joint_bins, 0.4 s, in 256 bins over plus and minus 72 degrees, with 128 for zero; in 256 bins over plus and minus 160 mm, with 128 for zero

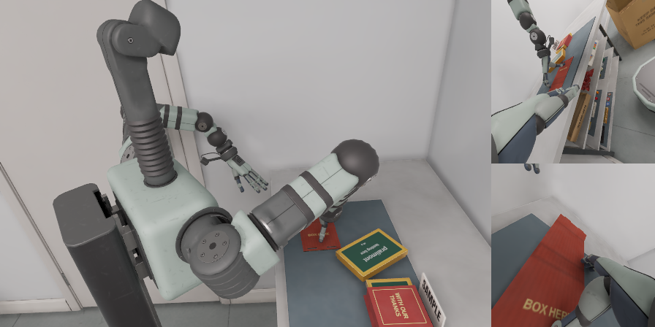R joints 111 6 31 100 5 15 -37, 503 4 5, -5 8 -100, 80 60 1, 81, tips 12 -31 89, 18 110 89, 4 111 91, -11 111 88. L joints 133 77 29 114 38 -22 -121, 393 300 52, 0 0 -100, -35 94 0, 40, tips 57 -74 73, 29 -121 81, 4 -132 82, -19 -122 82. Torso joints 753. Base. Camera -89 -620 799, 41 74 -53, 83 -54 -11

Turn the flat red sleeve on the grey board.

126 127 123 114 114 103 106 255 128 129 128 128 128 128 128 127 128 128 128 128 128 128 128 128 128 128 128 128 128 128 128 128 128 128 128 128 128 128 128 128 128 128 128 128
